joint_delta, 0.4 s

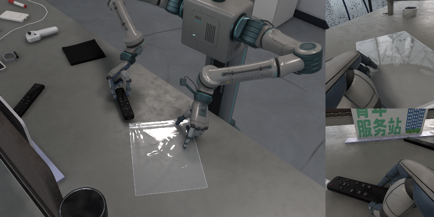R joints 116 51 59 121 28 60 -60, 580 -70 28, 32 56 -77, 87 -49 0, 14, tips 14 22 122, 15 70 123, 7 32 70, -8 29 64, -17 31 57. L joints 126 65 49 123 30 75 -72, 573 231 12, 37 -34 -86, -64 -76 2, 63, tips 17 9 122, 16 -103 118, 6 -36 87, -8 -31 78, -18 -32 70. Torso joints 579. Camera 1231 681 908, -55 -46 -70, -65 76 2

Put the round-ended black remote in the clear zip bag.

R501498500503496508505486t504535486i507463487m500500500r500500499l501500501 L501498495502490503500479t498486499i500522491m500500500r500500500l501500500
